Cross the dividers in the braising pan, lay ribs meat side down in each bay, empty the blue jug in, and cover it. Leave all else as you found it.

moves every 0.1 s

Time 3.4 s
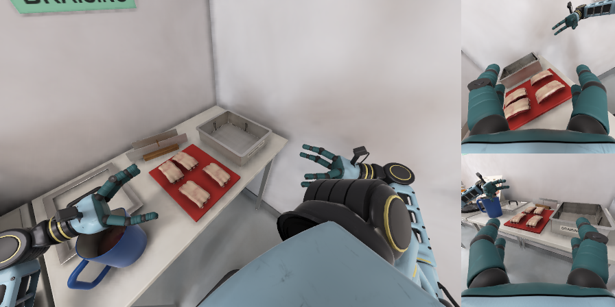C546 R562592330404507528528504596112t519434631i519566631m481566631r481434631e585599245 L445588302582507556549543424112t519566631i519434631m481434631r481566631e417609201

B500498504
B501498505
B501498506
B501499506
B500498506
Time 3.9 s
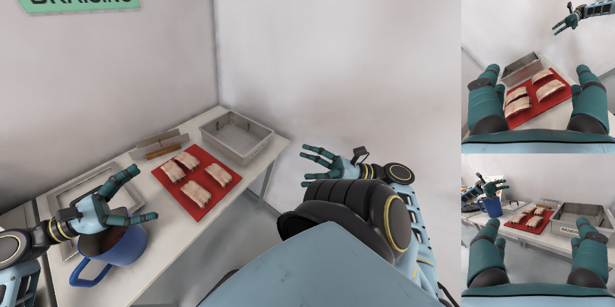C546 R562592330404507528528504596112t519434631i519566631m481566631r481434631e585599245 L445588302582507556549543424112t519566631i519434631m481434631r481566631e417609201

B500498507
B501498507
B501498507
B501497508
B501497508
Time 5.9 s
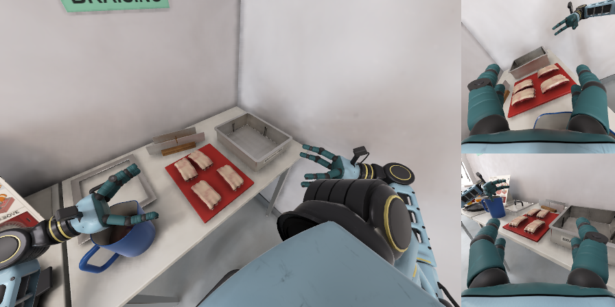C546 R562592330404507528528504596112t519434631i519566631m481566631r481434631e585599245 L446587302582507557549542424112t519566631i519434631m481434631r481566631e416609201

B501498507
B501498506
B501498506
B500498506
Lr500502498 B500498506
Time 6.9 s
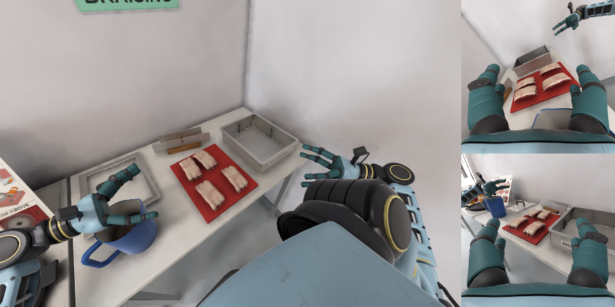C546 R562592330404507528528504596112t519434631i519566631m481566631r481434631e585599245 L446587303582507557549542424112t519566631i519434631m481434631r481564631e416609201

hold
Lr500506498 B500499502
hold
hold
B500500501
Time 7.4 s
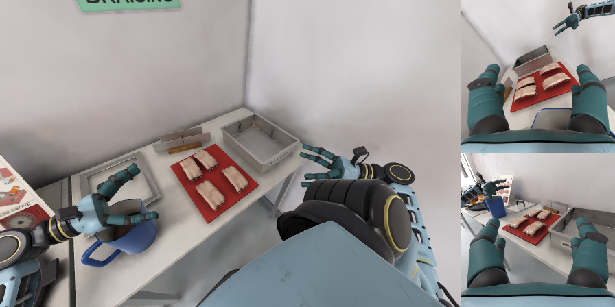C546 R562592330404507528528504596112t519434631i519566631m481566631r481434631e585599245 L446587303582507557549542424112t519566631i519434631m481434631r481567631e416609201

B501500503
Lr500503498 B501499505
B501498506
B501497508
B501497510
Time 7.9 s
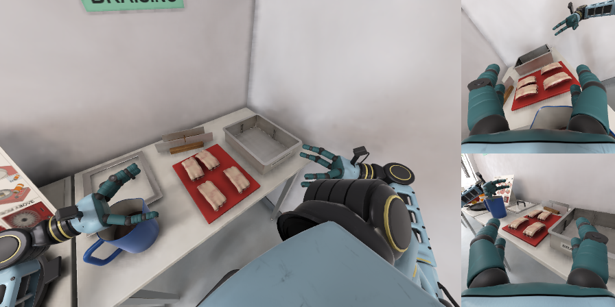C546 R562592330404507528528504596112t519434631i519566631m481566631r481434631e585599245 L446587303582507557549542424112t519566631i519434631m481434631r481565632e416609201

B501496512
Lr500506497 B501496513
Lr500507497 B501496514
B501495515
Lr500508496 B502495516
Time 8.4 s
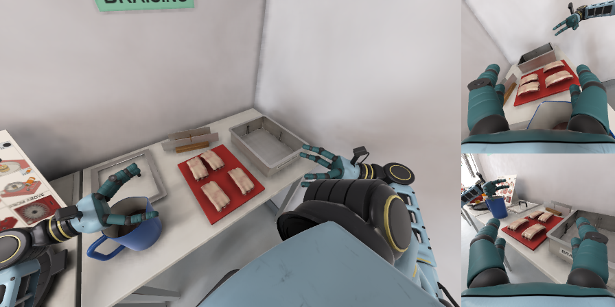C546 R562592330404507528528504596112t519434631i519566631m481566631r481434631e585599245 L446587303582507557549542424112t519566631i519434631m481434631r481564632e416609201

Lr500509496 B502495517
B502495517
Lr500510496 B501494517
Lr500511496 B501494517
Lr500512495 B502495517
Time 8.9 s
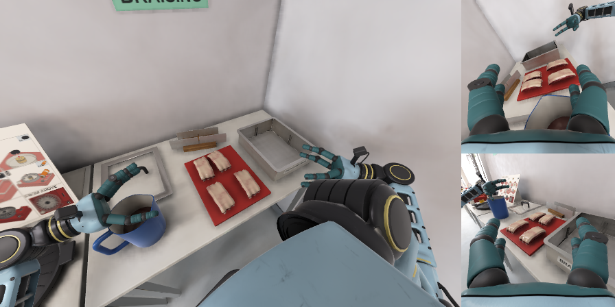C546 R562592330404507528528504596112t519434631i519566631m481566631r481434631e585599246 L446586303582507557550542424112t519566631i519434631m481434631r481563632e416609201

B502495517
Lr500513494 B502495516
Lr500513494 B501495515
B501496514
Lr500514493 B501496514
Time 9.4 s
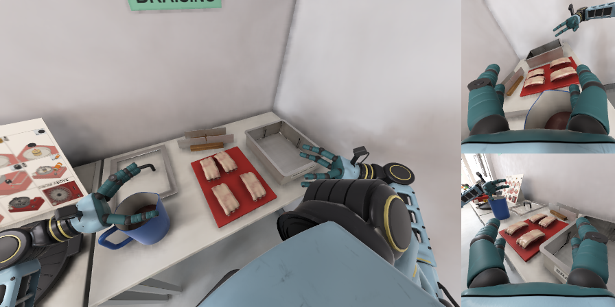C546 R562593330404507528528504596112t519434631i519566631m481566631r481434631e584599245 L446586303582506557550541424112t519566631i519434631m481434631r481563632e416609201

Lr500515493 B501496512
B501497510
Lr500516492 B501498509
Lr500516492 B501498508
Lr500517492 B501498505
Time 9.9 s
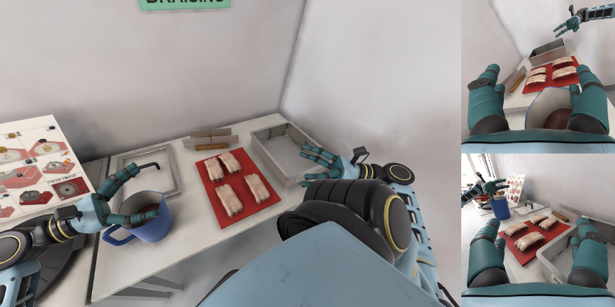C546 R562592330404507528528504596112t519434631i519566631m481566631r481434631e584599245 L446586303582505557550541424112t519566631i519434631m481434631r481563632e416609201

Lr500517491 B500499503
Lr500518491
B501497509
Lr500519491 B503493522
B503490532
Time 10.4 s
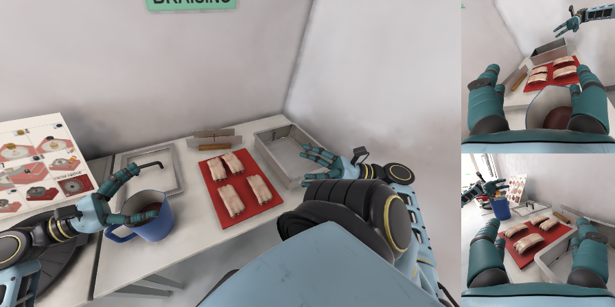C546 R562592330404507528528504596112t519434631i519566631m481566631r481434631e585599246 L446586303582505557550541424112t519566631i519434631m481434631r481565632e416609202

Lr500518491 B503491530
B502495517
hold
Lr500514492
hold
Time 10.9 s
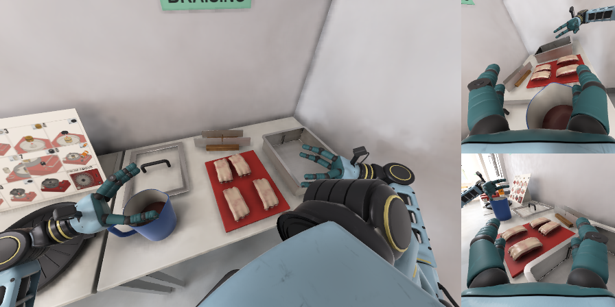C546 R561592330404507528528504596112t519434631i519566631m481566631r481434631e584599245 L446586302582505557551540424112t519566631i519434631m481434631r481568631e416609201

hold
Lr500514492
Lr500513492
hold
Lr500512493
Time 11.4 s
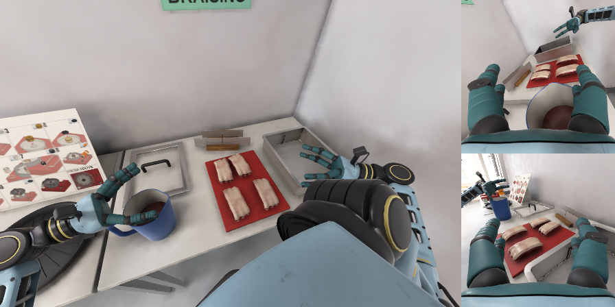C546 R562592330404507528528504596112t519434631i519566631m481566631r481434631e584599246 L446586303582505557551540423112t519566631i519434631m481434631r481568630e416609201

Lr500512494
hold
hold
R492500506500499497500t500511500i500490500m500490500r500510500 L498501500500500500500r500511495
R484500512499498494500t500512500i500488500m500488500r500512500
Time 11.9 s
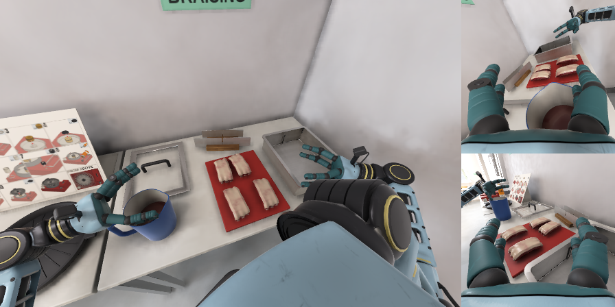C546 R561592331404507527528504596110t519437632i519564631m481564631r481436631e585599246 L446586303582505557551539423112t519566631i519434631m481434631r481568630e416609201

R473499522499497489500t500511500i500489500m500489500r500511500 L498501500
R466500529498496485500t500511499i500490499m500490499r500510499 Lr500508496
R460500535499495481500t500511500i500490500m500490500r500511500 L499501499r500507497
R456500538499495479500t500511500i500489500m500489500r500511500 Lr500506497
R454500540499495479500t500512500i500489500m500489500r500511500 Lr500505498
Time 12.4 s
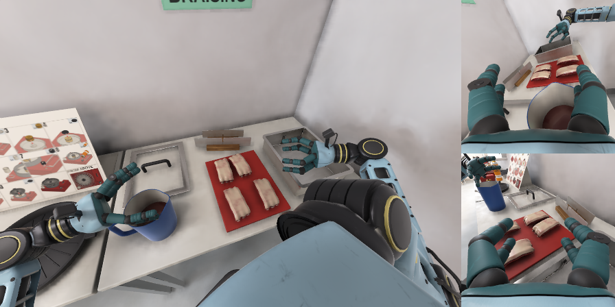C546 R547593343407529520521500598074t519456631i519546631m481546631r481454631e593597259 L446586303582505557551539423112t519566631i519434631m481434631r481571629e417609201

R453499540498496479500t500511500i500489500m500489500r500511500e527477560 Lr500503498
R453499540498496479500t500512500i500489500m500489500r500511500e524471567 Lr500502499
R453500540499495478500t500512500i500489500m500489500r500511500e518465573 Lr500502499
R452500540499495478500t500512500i500488500m500488500r500512500e509460578 Lr500501499
R452500540499495478500t500506500i500488500m500488500r500512500e500453580 Lr500501500
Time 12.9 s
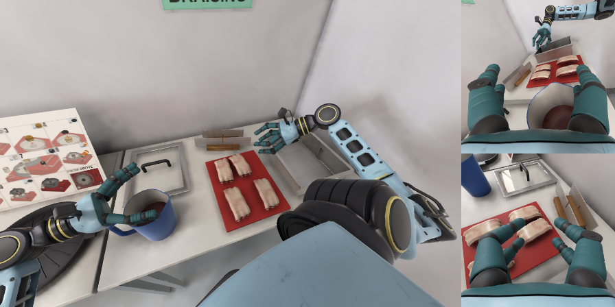C546 R529594359417555512513498599043t519473631i519532632m481532632r481468632e603584288 L446586303582505557551539423112t519566631i519434631m481434631r481570629e417609201

R452500540499496479500t500506500i500489500m500489500r500511500e491445579 Lr500500501
R453500540499496479500i500494500m500494500r500506500e480436577 Lr500499500
R453500540499495479500t500503499i500496499m500496499r500504499 Lr500499500
R453500540499495479500t500507498i500490497m500490497r500510497 Lr500498500
R454501540499495478500t500501500i500498500m500498500r500501500e437418559 Lr500498501
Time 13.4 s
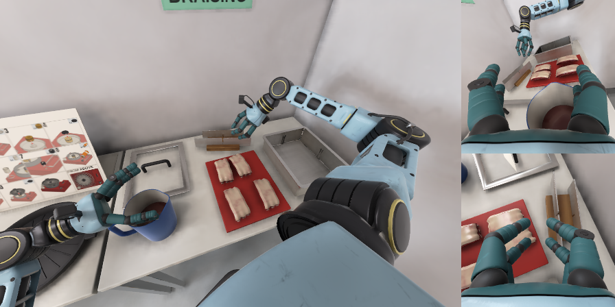C546 R507595378440580502502499600020t519482630i519519631m481519631r481482631e593555322 L446586302582505557551539423112t519566631i519434631m481434631r481569630e417609201

R454504540500496479500 Lr500497501
R458515533500496482500t500497501i500503501m500503501r500497501
R466525525500497487500e432474526 Lr500496501
R480529514500498492500e454488515 Lr500496502
R491525507e474495507
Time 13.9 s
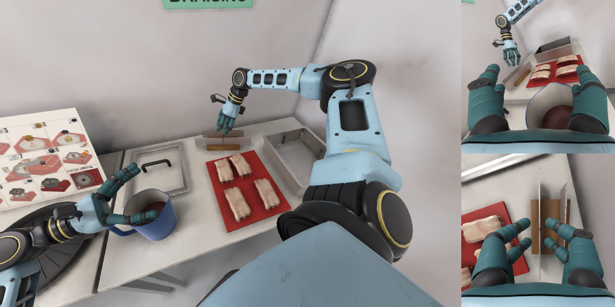C546 R492602391462592498496501600021t519481631i519519631m481519631r481481631e564535337 L447586302582505557551538423112t519566631i519434631m481434631r481567630e417609200

R498516502e488498503
Lr500497501
Lr500497501
hold
hold
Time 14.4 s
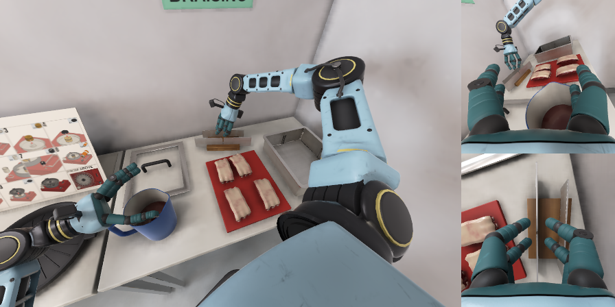C546 R492607392463593498496501600021t519481631i519519631m481519631r481481631e562535338 L446586302582505557551539423112t519566631i519434631m481434631r481564632e417609200

Lr500501500
hold
R500499498 Lr500502499
R500498497
Lr500503499
hold
Lr500504498
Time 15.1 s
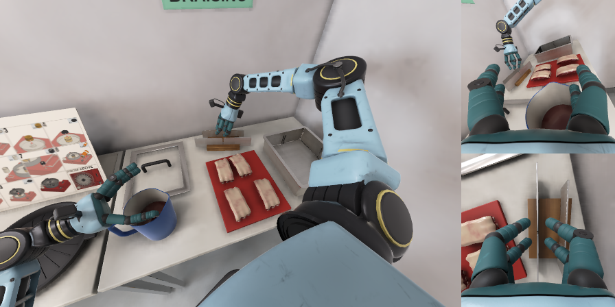C546 R492606392463593498496500600021t519481631i519519631m481519631r481481631e562534338 L446586302582505557551539423112t519566631i519434631m481434631r481564632e417609200

hold
Lr500505498
R501503498
R501509498 Lr500505498
R502516498 Lr500506498
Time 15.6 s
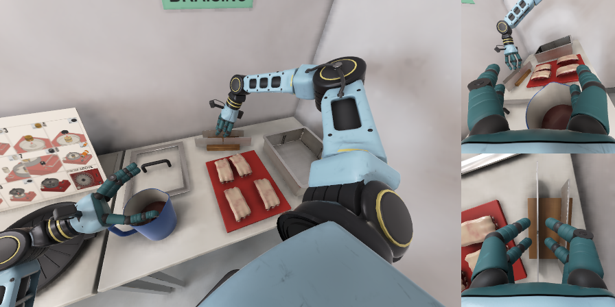C546 R492608392463593498496500600021t519481631i519519631m481519631r481481631e562535338 L446586302582505557551539423112t519566631i519434631m481434631r481564632e417609200

R502523498501501500500
R502526498
R502525498 Lr500506497
R502521499e493505503 Lr500507497
R501516499e491502503
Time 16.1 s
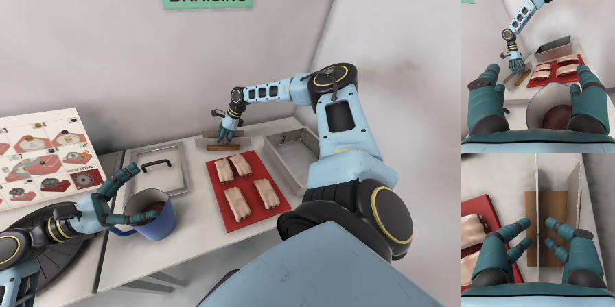C546 R493618391463593499497500600021t519481631i519519631m481519631r481481631e561538339 L446586302582505557551539423112t519566631i519434631m481434631r481565632e417609200

R500511499e494501501 Lr500507497
Re496502501
Lr500507497
hold
Lr500508496
hold
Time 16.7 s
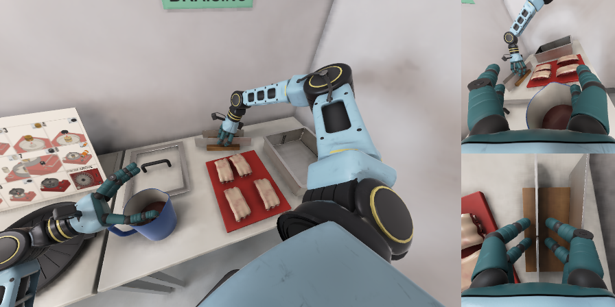C546 R493621392463593499497500600021t519481631i519519631m481519631r481481631e560538339 L446586302582505557551539423112t519566631i519434631m481434631r481565631e417609200

Rt500505500i500495500m500495500r500505500
R500499498
Rt500505500i500495500m500495500r500505500 Lr500508497
Rt500505500i500495500m500495500r500505500
Rt500505500i500495500m500495500r500505500
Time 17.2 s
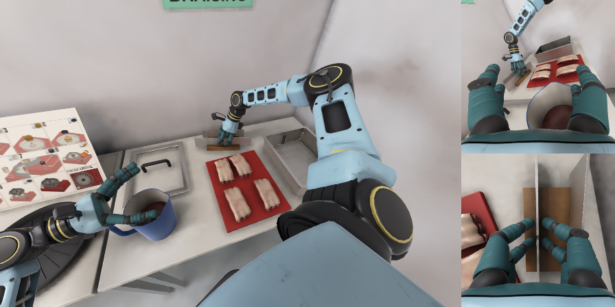C546 R493621391463593499497500600010t519487631i519513631m481513631r481487631e560538339 L446586302582505557551539423112t519566631i519434631m481434631r481566631e417609200

Rt500505500i500495500m500495500r500505500
Rt500505500i500495500m500495500r500505500
Rt500505500i500495500m500495500r500505500
Rt500501500m500497500r500503500
Rt500509495i500486493m500486493r500513493
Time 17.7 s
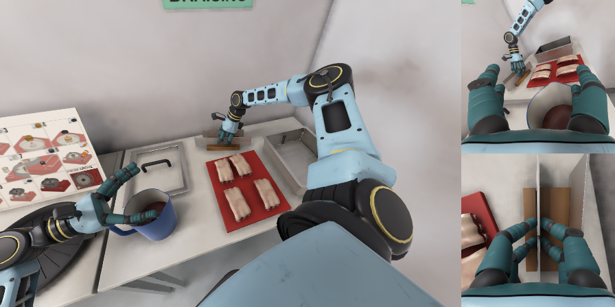C546 R493621391463593499497500600000t519492632i519509632m481509632r481492632e560538339 L446586302582505557551539423112t519566631i519434631m481434631r481566631e417609201

Rt500517490i500474484m500474484r500525484
Rt500523485i500467476m500467476r500533476
Rt500522486
Rt500521487r500531478
R500494498500500501500
R500486498500499501500 Lr500506497
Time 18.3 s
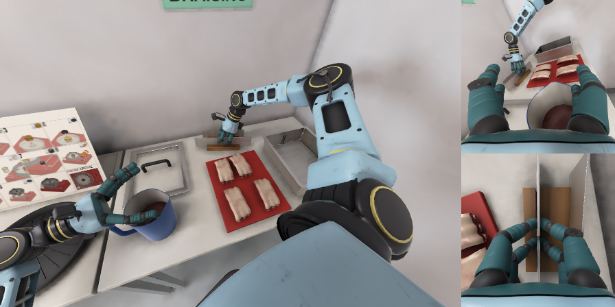C546 R493621391463593499497500600000t519494630i519507631m481506631r481494630e560538339 L446586302582505557551539423112t519566631i519434631m481434631r481567631e417609200

R500474498
R500462498
R501450498
R502440498
R510440495500504500500
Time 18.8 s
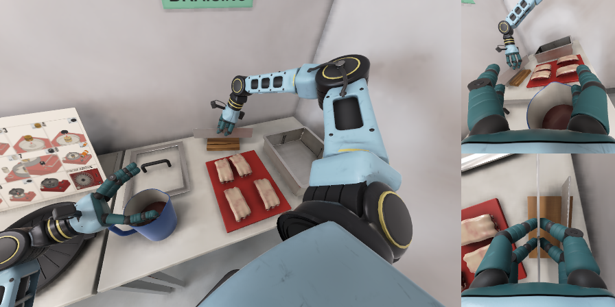C546 R493605391462593499496500600000t519494630i519507631m481506631r481494630e564533336 L446586302582505557551539423112t519566631i519434631m481434631r481566631e417609200

R525448489500510500500e531485483
R540464483500517500500e547495477 Lr500506497
R551481479499521500500e558515473
R552493478499521500500
R545499478499519500500
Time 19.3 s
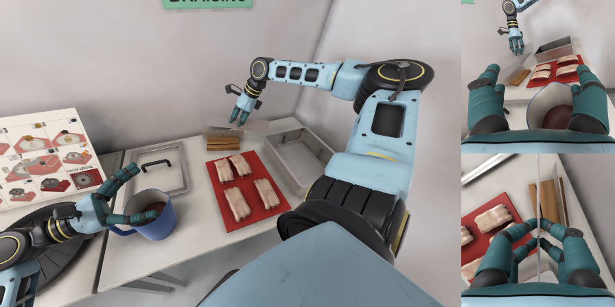C546 R510591386463592508520500598000t519494630i519507631m481506631r481494630e584535327 L446586302582505557551539423112t519566631i519434631m481434631r481566631e417609201

R536501480499517500500e528603484 Lr500506498
R535501480499517500500e510608483
R546501479499521499500e504590474
R555501478500524499500e504567467
R559501476500525499500e509546463
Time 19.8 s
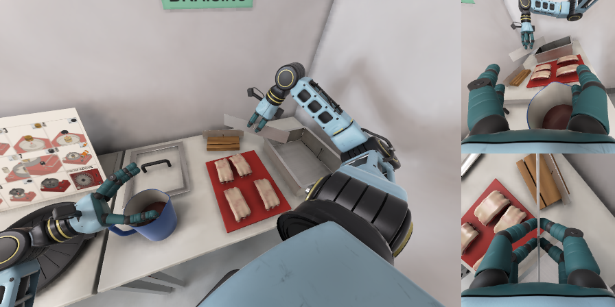C546 R526591378464592516542501591000t519494630i519507631m481506631r481494630e592576316 L446586302582505557551539423112t519566631i519434631m481434631r481567631e417609200

R559501476499525499500e516526460 Lr500505498
R558501476499525498500e521512458
R557500477499524498500e524502457 Lr500505497
R556500477499524499500e524497455
R556500477499524499500e519499456
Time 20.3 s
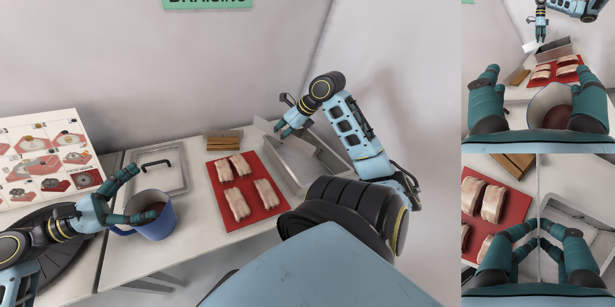C546 R553592369473592528575501567000t519494630i519507631m481506631r481494630e600584298 L446586302582505557551539423112t519566631i519434631m481434631r481566631e417609201

R556499477499524499500e511504459 Lr500505498
R555499477499523499500e505509463
R553500477499522499500
R544503481499519499500
R532507486500514499500
